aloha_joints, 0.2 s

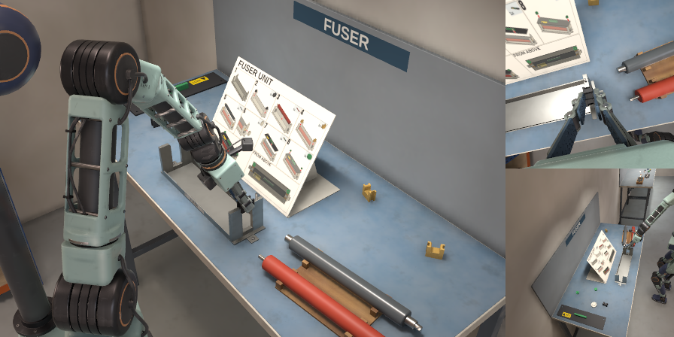R joints -58 22 -12 121 -28 19 60, 417 326 115, 40 10 -91, 23 -97 -1, 18. Torso joints 389. Base. Camera 38 -643 1013, 31 73 -61, 92 -40 -2
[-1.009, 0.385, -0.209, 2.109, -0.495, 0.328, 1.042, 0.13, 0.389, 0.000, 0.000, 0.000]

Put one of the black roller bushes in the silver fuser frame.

[-1.037, 0.438, -0.243, 2.121, -0.519, 0.267, 1.082, 0.07, 0.389, 0.000, 0.000, 0.000]
